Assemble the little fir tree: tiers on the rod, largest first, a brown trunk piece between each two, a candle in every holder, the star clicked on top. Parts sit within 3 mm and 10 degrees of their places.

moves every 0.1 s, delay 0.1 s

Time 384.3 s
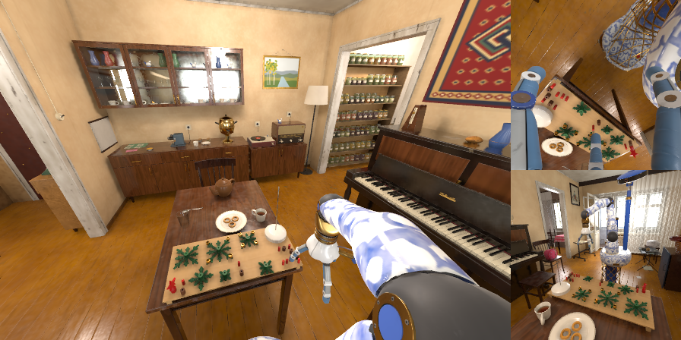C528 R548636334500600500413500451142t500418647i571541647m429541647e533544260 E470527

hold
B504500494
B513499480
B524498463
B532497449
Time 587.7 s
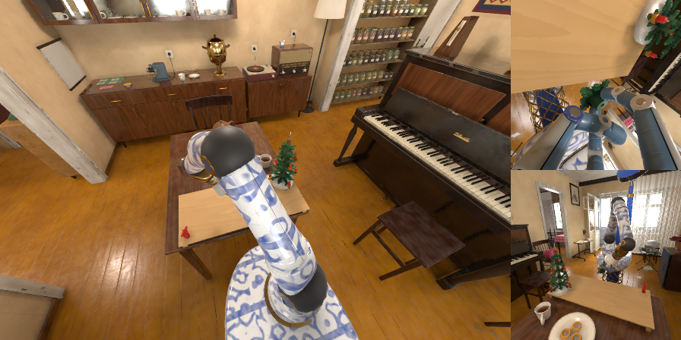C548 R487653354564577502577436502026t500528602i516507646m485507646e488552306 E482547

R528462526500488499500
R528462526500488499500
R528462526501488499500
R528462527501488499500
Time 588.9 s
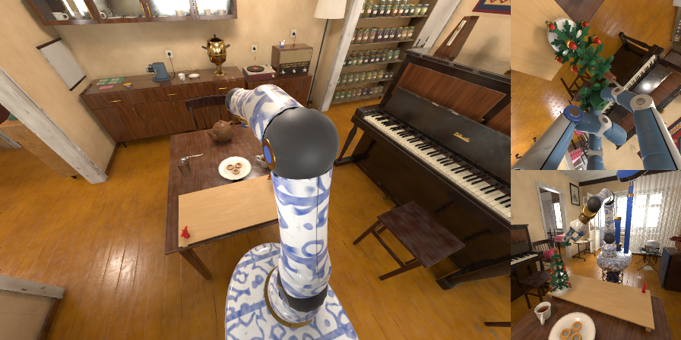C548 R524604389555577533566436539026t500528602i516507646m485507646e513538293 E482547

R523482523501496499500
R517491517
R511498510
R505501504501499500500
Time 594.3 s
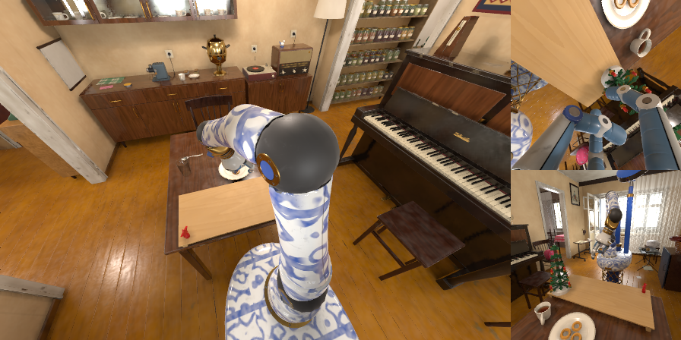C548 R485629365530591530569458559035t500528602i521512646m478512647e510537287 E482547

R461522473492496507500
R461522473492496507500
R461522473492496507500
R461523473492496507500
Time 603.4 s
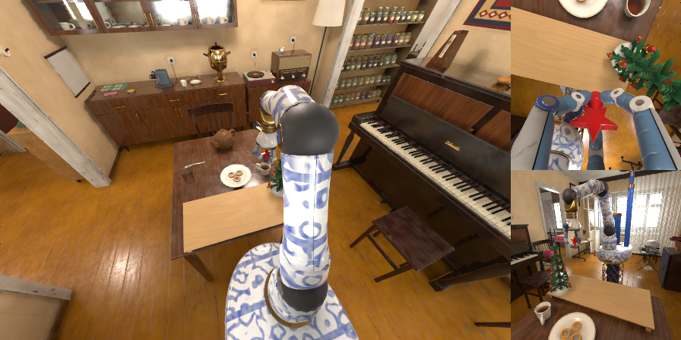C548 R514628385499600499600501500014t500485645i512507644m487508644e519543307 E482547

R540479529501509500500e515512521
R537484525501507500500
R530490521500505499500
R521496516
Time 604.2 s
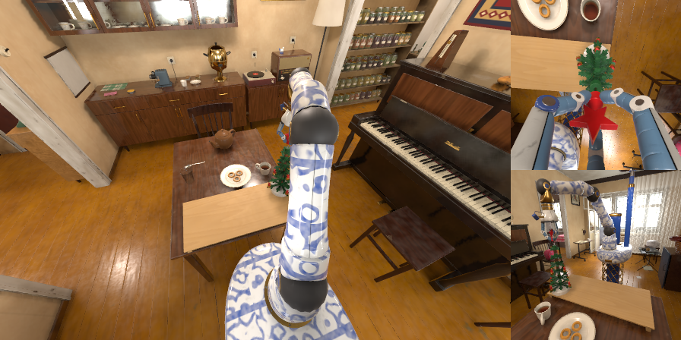C548 R537618401500600499599500485014t500484645i513507644m487507644e527552321 E482547

hold
hold
hold
R500501500m526481478
R500503500
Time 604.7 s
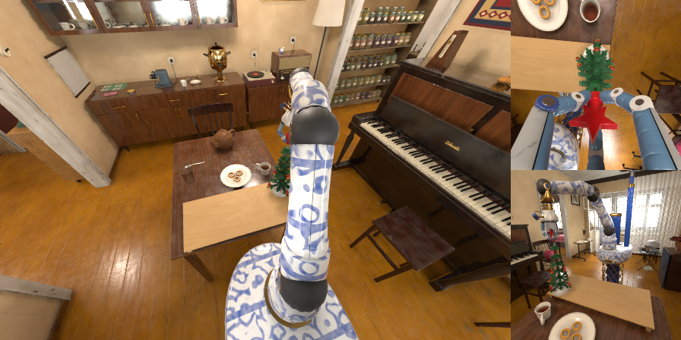C548 R537618401500600499599500485014t500484645i513507644m487507644e527551321 E482547

R499505500
R499505499
R499505499
R500504500
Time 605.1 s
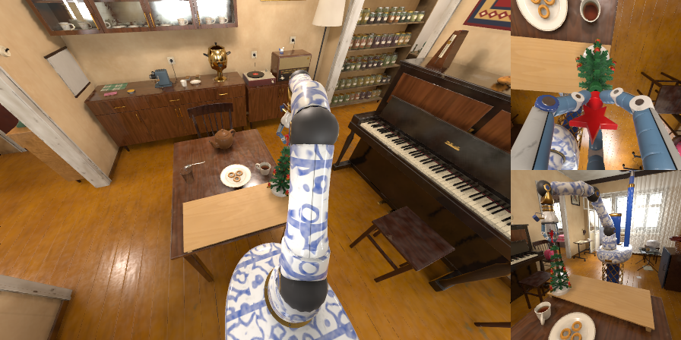C548 R537620401500600499599500485014t500484645i513507644m487507644e527551321 E482547

R500505500
R500505500
R500505500
R500505500
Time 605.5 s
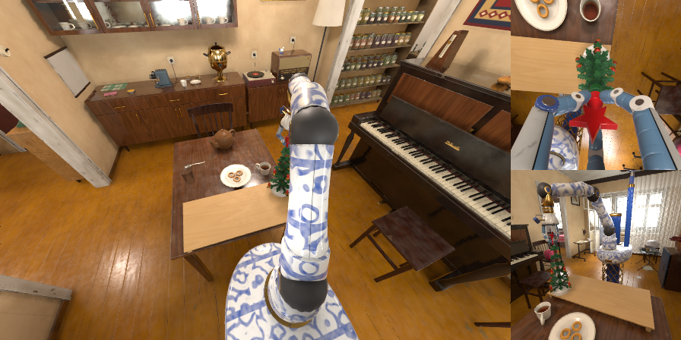C548 R537622401500600499599500485014t500484645i513507644m487507644e527551321 E482547

R500505500
R500505500
R500505500
R499506500
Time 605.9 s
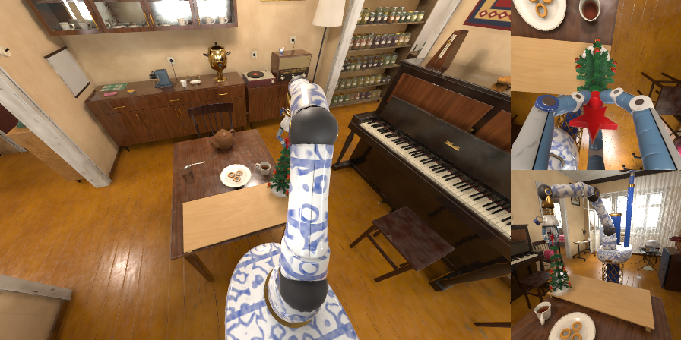C548 R537624401500600499599500485014t500484645i513507644m487507644e527552321 E482547

R499507500
R499509500
R500511500
R500511500t500525485i470483476m529483477
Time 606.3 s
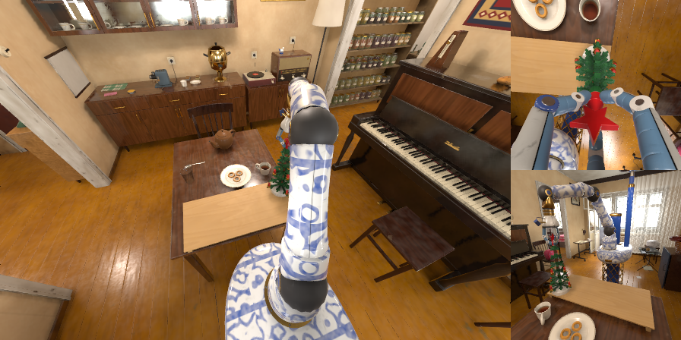C548 R537625401500600500599500485014t500484644i513507644m487507644e527552321 E482547

R499511500
hold
R500500501
hold
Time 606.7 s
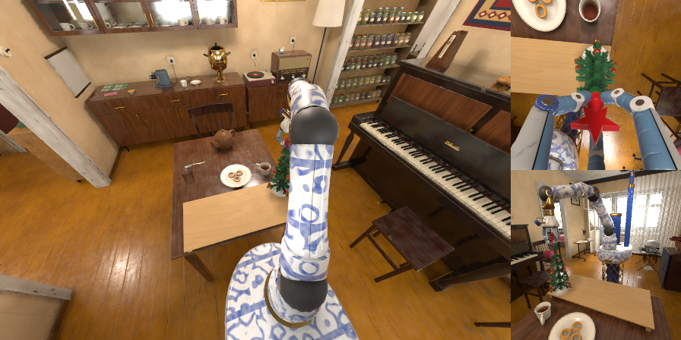C548 R537625401500600501599500485013t500485644i512508644m488508643e527552321 E482547

R500502501500500500500
hold
hold
hold
hold
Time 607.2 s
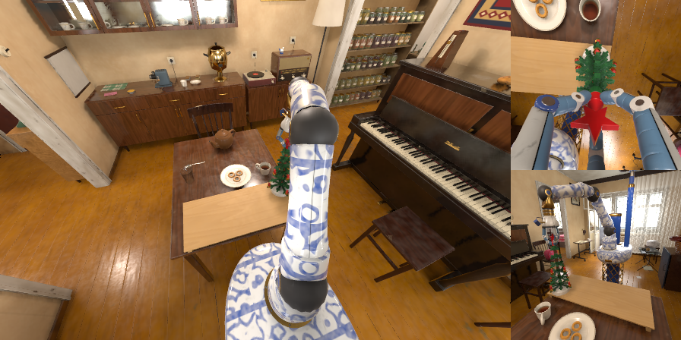C548 R537625401500600500599500485014t500485644i512508644m488508644e527552321 E482547

R499501500
hold
hold
hold
R500500501
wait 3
R499499500
R499498500
hold
hold
Rt500519489i477486483m523486483
Rt500507497i491495496m509495496
Rt500499500i500500501m500500501
Rt500499500i501500500m499500500
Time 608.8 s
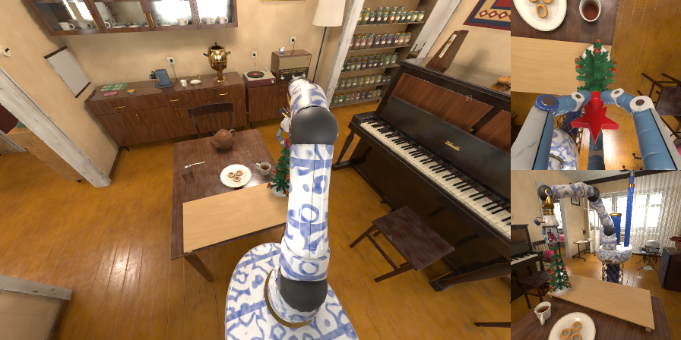C548 R537624401500600500599500485015t500484645i513508645m487509645e527552321 E482547

Rt500498500i501500499m499500499
Rt500498500i501500499m499500499
R500500500t500494500i506503499m495502499
Rt500487501i514507501m488507501
Rt500482501i518510501m482510501
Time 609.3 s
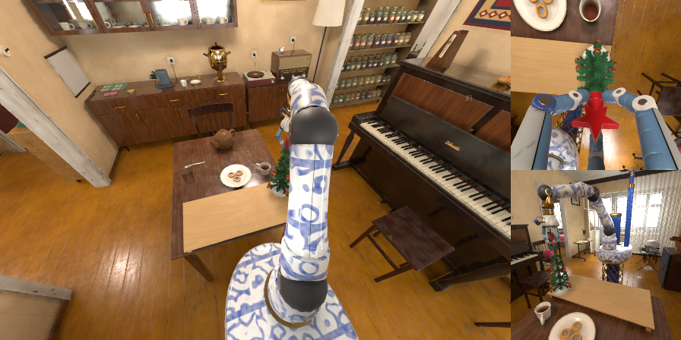C548 R537624401500600500599500485022t500480645i516510645m484510645e527552321 E482547

Rt500482501i517510501m482510501
Ri511506501m488506501
hold
Rt500497500
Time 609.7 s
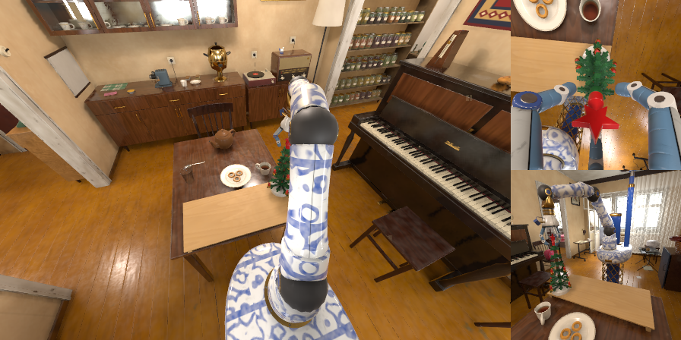C548 R537624401500600500599500485065t500460646i534520646m465520646e527552321 E482547

hold
R500499500
R500495500
R500488500
R500478500
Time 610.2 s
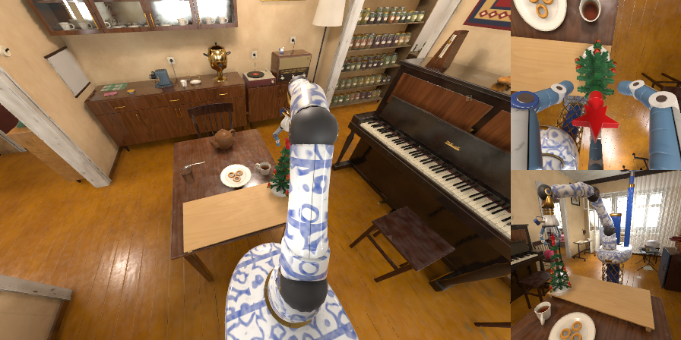C548 R537623401500600500599500485069t500457646i536521647m463521647e527551321 E482547

R500469500
R498463500
R494463501
R483470503
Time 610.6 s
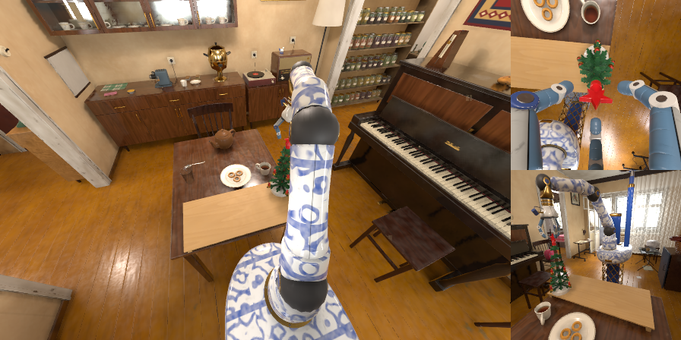C548 R537611401500600500599500485069t500457646i536521647m463521647e527551320 E482547

R471479504
R465488505
R466494505
R475498504
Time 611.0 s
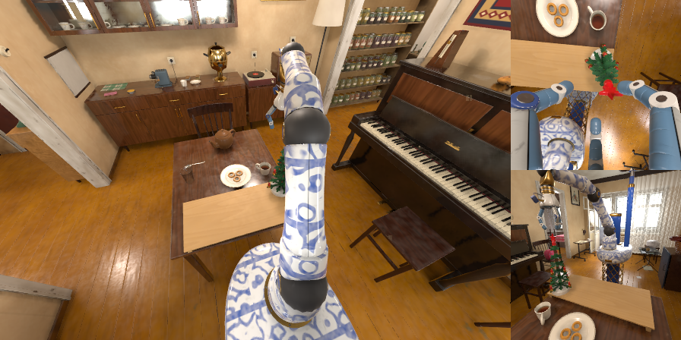C548 R526601403500600500599500485069t500457646i537521647m463521647e523553323 E482547

R484499502
R492500501
hold
hold
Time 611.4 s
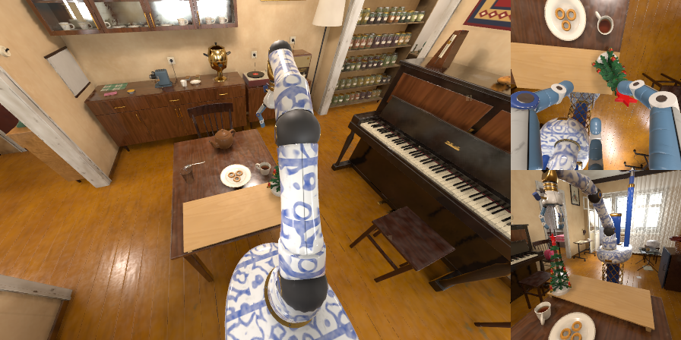C548 R518600404500600500599500485069t500457646i537521647m463521647e520555325 E482547

hold
hold
hold
hold
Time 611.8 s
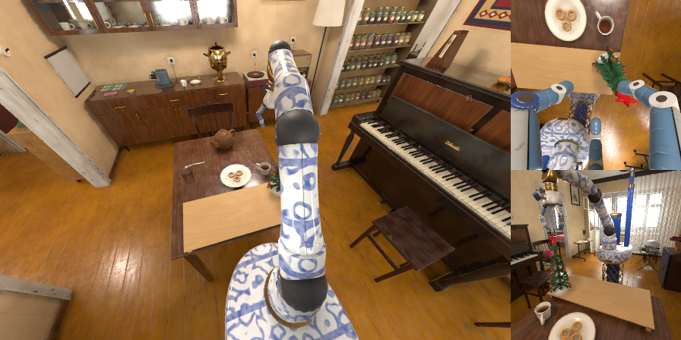C548 R518600404500600500599500485069t500457646i537521647m463521647e520555325 E482547

hold
hold
hold
hold
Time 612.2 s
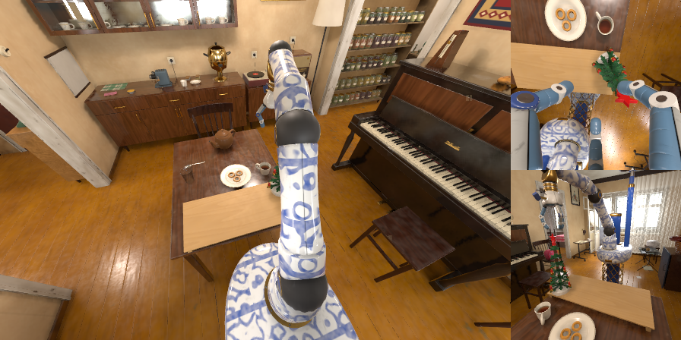C548 R518600404500600500599500485069t500457646i537521647m463521647e520555325 E482547

done
